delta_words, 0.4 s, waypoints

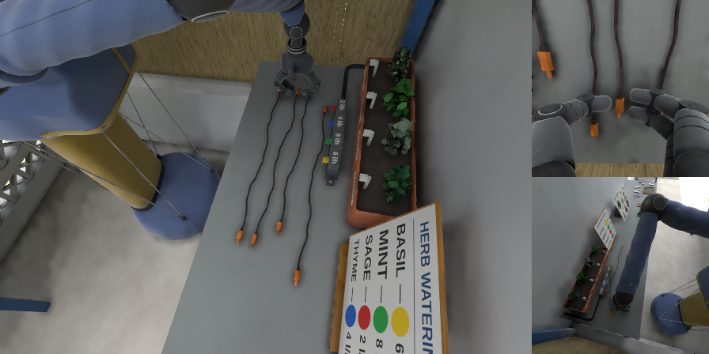R 39 768 760, 0 100 -1, -96 1 29, 25, tips 0 -24 159, 15 23 160, -15 23 160. Base. Camera 785, -9 88 47, 99 10 0

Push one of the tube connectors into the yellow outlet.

R down 7 away 1 cw 1t500500500i500500500m500500500 B500500500
